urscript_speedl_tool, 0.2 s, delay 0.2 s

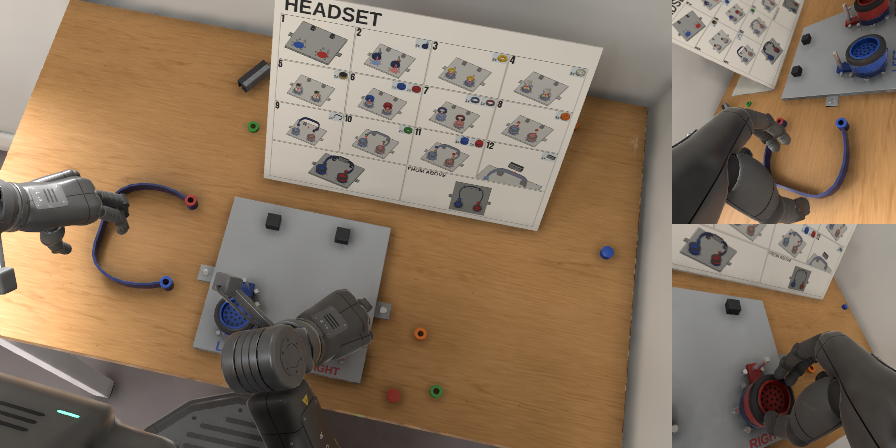R 3 1016 239, -1 100 2, 79 0 61, 35, tips 14 19 124, 23 70 125, 6 70 124, -10 40 66, -22 39 60. L -320 983 360, 1 100 1, -89 1 -46, 62, tips 15 -8 125, 24 -85 125, 6 -85 126, -10 -40 66, -22 -39 59. Base. Camera 1083, 1 93 36, 100 -1 0

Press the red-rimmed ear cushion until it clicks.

speedl(in_tool([-0.001, -0.001, 0.002, 0.03, -0.03, 0.00]), a=5) # right
rq_move(161) # right
set_thumb([0.000, 0.000, 0.000]) # right
set_index([0.000, 0.000, 0.000]) # right
set_middle([0.000, 0.000, 0.000]) # right
set_ring([0.000, 0.000, 0.000]) # right
set_little([0.000, 0.000, 0.000]) # right
speedl(in_tool([-0.003, -0.003, 0.002, 0.00, 0.00, 0.00]), a=5) # left
rq_move(89) # left
set_thumb([0.000, 0.000, 0.000]) # left
set_index([0.000, 0.000, 0.000]) # left
set_middle([0.000, 0.000, 0.000]) # left
set_ring([0.000, 0.000, 0.000]) # left
set_little([0.000, 0.000, 0.000]) # left
set_base([0.000, 0.000, 0.00])
